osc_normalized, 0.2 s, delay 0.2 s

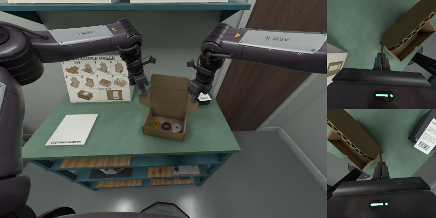R 581 -95 191, 7 13 -99, 72 -70 -4, 2. L 608 155 191, 4 -15 -99, -85 -53 4, 2. Base. Head 6 46. Camera 137 9 576, 69 7 -72, 10 -100 0

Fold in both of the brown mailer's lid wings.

[-0.046, 0.043, -0.004, -0.013, -0.055, -0.307, 0.99, -0.051, -0.030, -0.004, 0.007, -0.055, 0.305, 1.00, 0.000, 0.000, 0.000, 0.000, 0.000]
